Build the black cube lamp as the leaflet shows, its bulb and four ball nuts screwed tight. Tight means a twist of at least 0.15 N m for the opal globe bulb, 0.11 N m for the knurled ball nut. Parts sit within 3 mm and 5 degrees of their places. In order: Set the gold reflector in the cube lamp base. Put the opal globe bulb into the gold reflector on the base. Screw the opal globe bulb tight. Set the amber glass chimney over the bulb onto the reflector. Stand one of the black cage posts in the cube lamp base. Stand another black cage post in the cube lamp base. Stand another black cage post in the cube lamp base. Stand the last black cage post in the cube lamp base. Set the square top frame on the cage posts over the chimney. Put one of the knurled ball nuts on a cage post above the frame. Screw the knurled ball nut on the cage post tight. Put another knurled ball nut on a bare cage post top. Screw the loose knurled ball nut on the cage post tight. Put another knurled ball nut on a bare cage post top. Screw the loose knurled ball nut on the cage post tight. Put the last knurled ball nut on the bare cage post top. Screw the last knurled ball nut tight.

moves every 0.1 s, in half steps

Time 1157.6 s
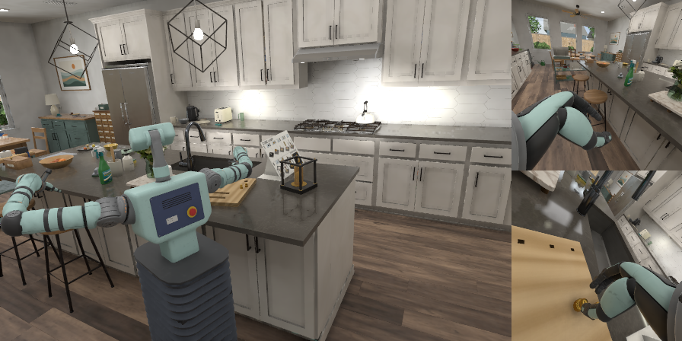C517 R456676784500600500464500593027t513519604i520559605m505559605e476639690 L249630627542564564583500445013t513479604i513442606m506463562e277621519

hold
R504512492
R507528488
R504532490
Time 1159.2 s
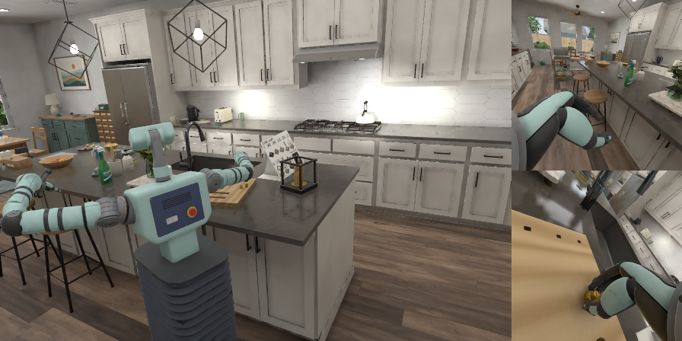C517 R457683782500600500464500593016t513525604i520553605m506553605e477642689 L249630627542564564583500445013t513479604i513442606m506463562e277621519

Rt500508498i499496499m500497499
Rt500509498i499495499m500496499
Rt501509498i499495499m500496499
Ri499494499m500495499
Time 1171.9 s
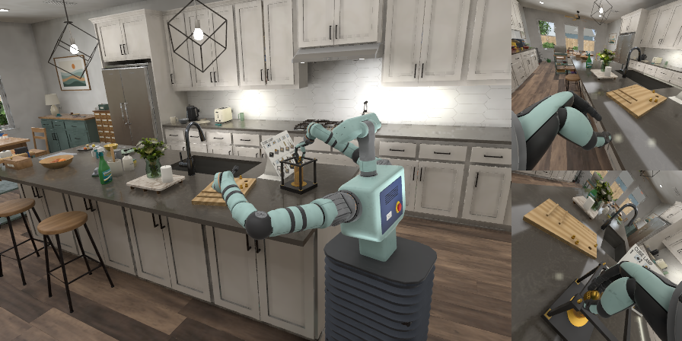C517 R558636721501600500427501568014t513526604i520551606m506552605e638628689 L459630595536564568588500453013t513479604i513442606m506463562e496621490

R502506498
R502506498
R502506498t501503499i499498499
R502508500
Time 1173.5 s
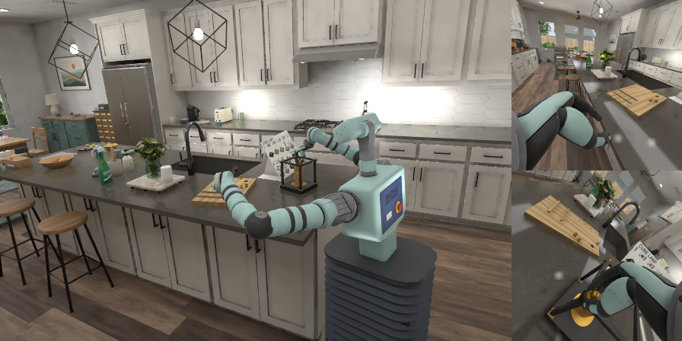C517 R558642721501600500427501569013t514526604i520551605m505552605e639631689 L459630595536564568588500453013t513479604i513442606m506463562e496621490

R504498500500516502500
R504500498500538502500t500504499
R502500498500564500500t500506498i499497499m500498499
R500498498500580500500t501508498m500497499
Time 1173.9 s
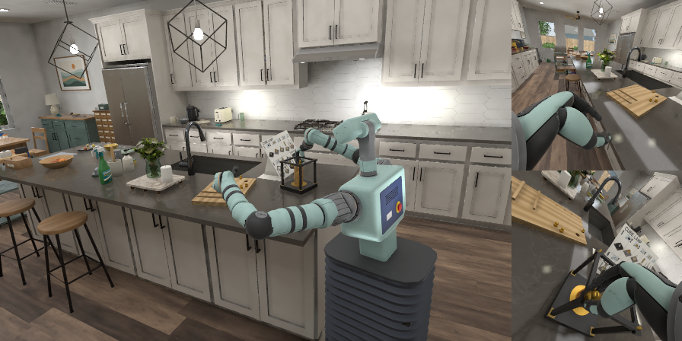C517 R558642721500600500456500590013t512526604i520551605m505552605e638628689 L459630595536564568588500453013t513479604i513442606m506463562e496621490

R500498498500586500500i499496499m500496499
R500498498500586500500t502510497m500495498
R502498498500586498500i499495499
R500500498500586498500e437436483
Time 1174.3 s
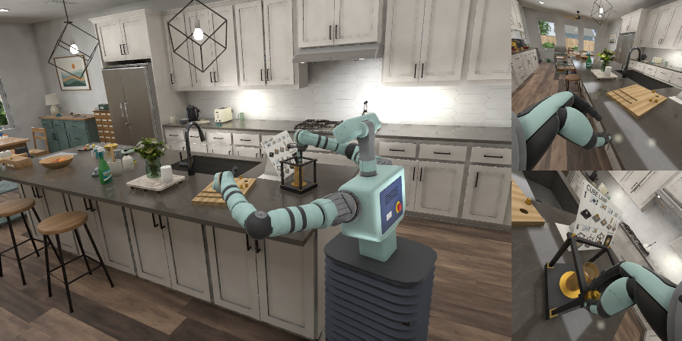C517 R558642721500600500519500598013t513527604i520551605m506552605e627620688 L459630595536564568588500453013t513479604i513442606m506463562e496621490

R500500498500586500500t502509498e435414475
R504498498500570500500t501505499i499498499m500498499e449422472
R504496500500542500500t499500500i500501500m500500501
R504496500500514500500t500499500m500501500
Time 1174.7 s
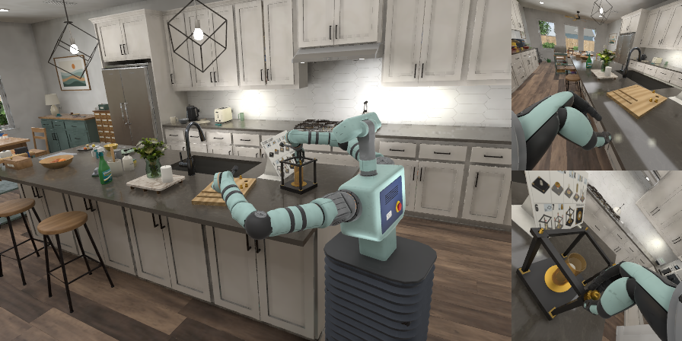C517 R558642721500600500558500581015t512525604i520552605m506553605e617605683 L458630595536564568588500453013t513479604i513442606m506463562e496620490

R504498500500490500500t500499500i500501500m500502500
R504498500500460500500t500498500i500502500m500502500
R504500498500424500500t500497500i500503500m500503500
R506498500500404502500t500497500i500504500m500503500
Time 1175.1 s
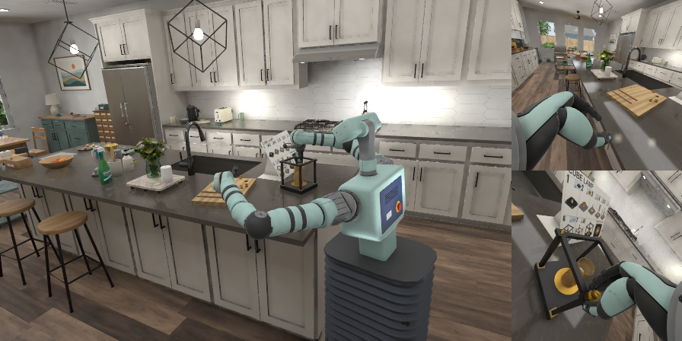C517 R558642721501600500522500597020t512523604i520555605m506555605e624609686 L458630595536564568588500453013t513479604i513442606m506463562e496620490

R506496500500398502500i500504500m500503500
R504496500500396502500
R504496500500396502500
R504496500502396500500t500499500
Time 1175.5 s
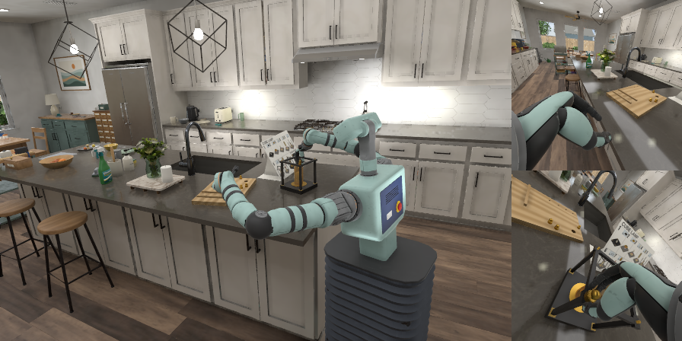C517 R558642721501600500447501585024t512522604i520558605m506558605e640618689 L459630595536564568588500453013t513479604i513442606m506463562e496620490

R502496500502396502500
R502496500500396502500
R502496500498398502500
R502498500498398500500
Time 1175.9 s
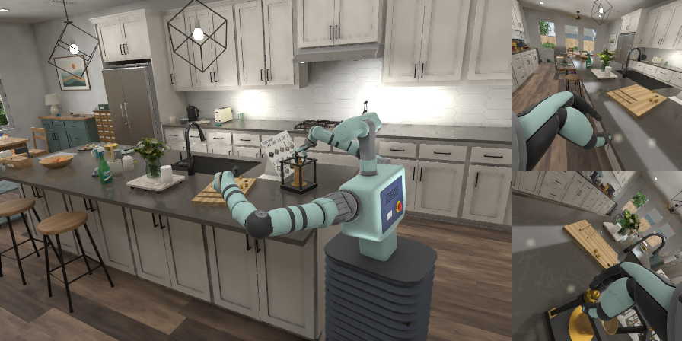C517 R558642721501600500403501523025t512521604i520558605m506558605e644624689 L459630595536564568588500453013t513479604i513442606m506463562e496620490

R502498502500398500500
R500498500500396502500t501505500i500495500m500495500
R500498498500396502500
R500496496502416500500i500495500m500495500
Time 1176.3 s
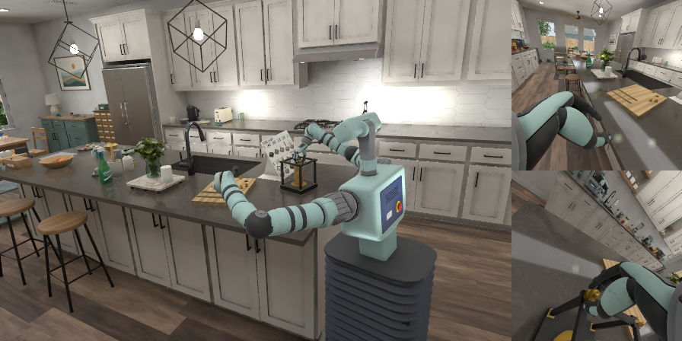C517 R558642722499600499414499449017t513525604i520554606m506554605e628624688 L459630595536564567588500453013t513479604i513442606m506463562e496620490

R500496494502452498500t500501500i500498500m500499500
R502496496502486498500t500505499i499497499m500497499
R506496498502510498500t500510497i499495498m499496498
R506496498500540498500t501511497i499495498m499495498
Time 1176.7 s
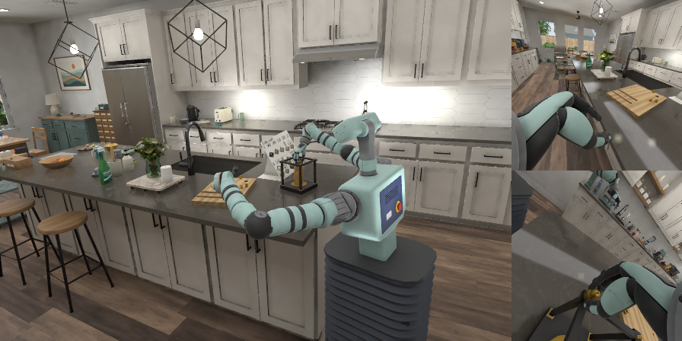C517 R558642721500600500417500445014t512526604i520552605m505552605e622621687 L458630595536564568588500453013t513479604i513442606m506463562e496620490

R504496500500574500500t501511497i499494499m500494498
R504496498500594500500i499494499m500494498
R504496496500600502500
R502496496500602502500i499495498
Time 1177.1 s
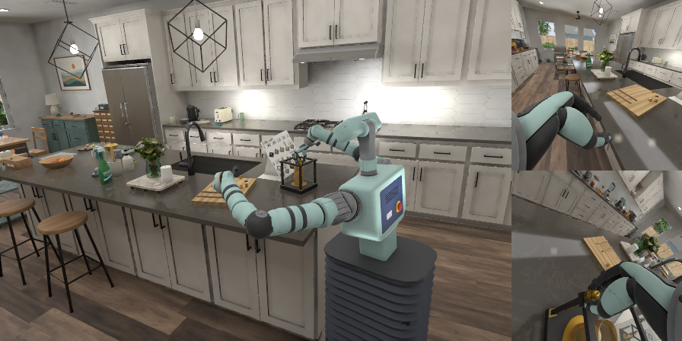C517 R558642721501600500401501511013t512526604i520551605m505552605e639625689 L459630595536564568588500453013t513479604i513442606m506463562e496620490

R500496498500600502500t502509497i499496498m500496498
R500496498500600502500t502508498i500497499
R500496498500602502500t502507498
R500496498500602500500t502510497i499496499m500495498
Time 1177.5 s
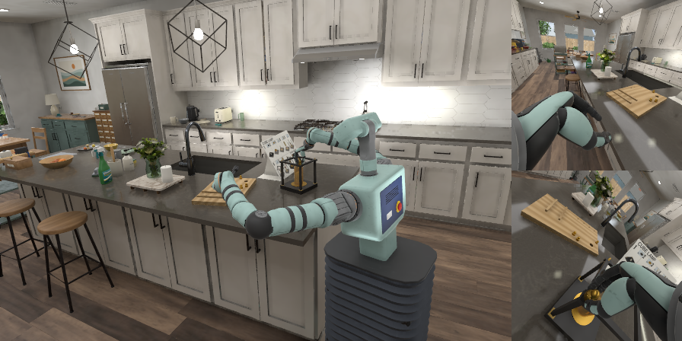C517 R558642721500600499436501577013t512526604i520551605m505552605e644619689 L459630595536564568588500453013t513479604i513442606m506463562e496620490

R500496498500600500500
R500496498502600500500
R500496498502600500500t503510497
R502498498500600498500
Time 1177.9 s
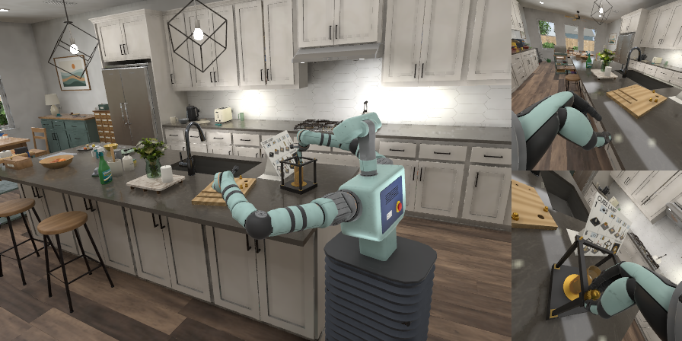C517 R558642721499600499506501600013t512526604i520552605m506552605e633613688 L459630595536564568588500453013t513479604i513442606m506463562e496620490

R502498498500600498500
R500496498502582498500t501505499i500498499m500498499
R500496498502548498500t499500500i500499500m500500501e453464480
R504496498500520500500t500499500i500501500m500501500
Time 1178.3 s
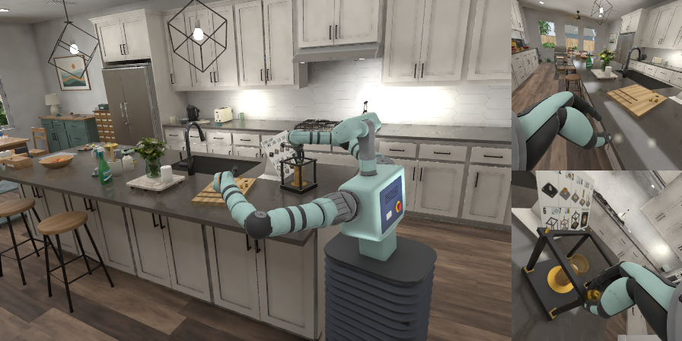C517 R558642721500600500553500585015t512525604i520552605m506553606e619604684 L458630595536564568588500453013t513479604i513442606m506463562e496620490

R504496498500506500500t500498500i500502500m500501500
R504496500t500498500i500503500m500502499
Rt500497500i500503500m500503500
Ri500503500m500503500
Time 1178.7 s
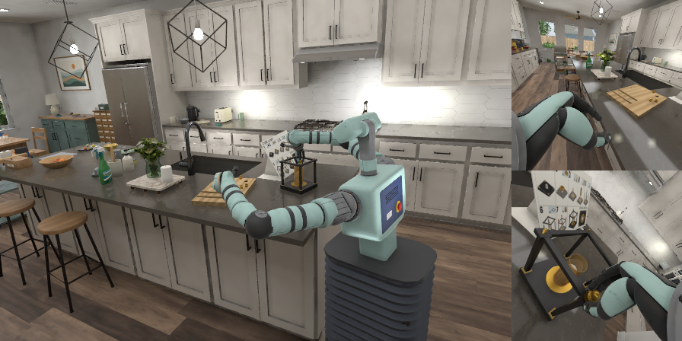C517 R558642721500600500554500584020t511523604i520555605m506556605e618603683 L459630595536564568588500453013t513479604i513442606m506463562e496620490

Ri500503500m500503500
R502498498500494500500t501499500
R504498498500484500500t501499500
R504498498500460500500
